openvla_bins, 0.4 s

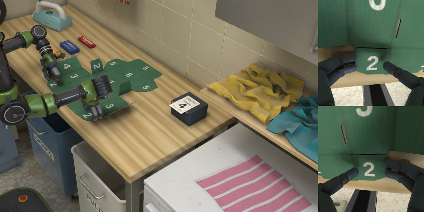R -302 36 1745, -15 70 70, 63 61 -48, 49, tips 0 -32 129, 12 35 132, -12 35 132. L -504 -114 1931, 8 87 49, 64 33 -69, 49, tips 0 31 129, 12 -35 132, -12 -35 131. Base. Camera 1102, 3 -80 -60

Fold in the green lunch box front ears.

122 100 117 149 118 142 73 128 128 128 128 126 127 128 125 127 136 110 104 108 138 113 72 128 128 128 128 131 127 128 131 128 128 128 128
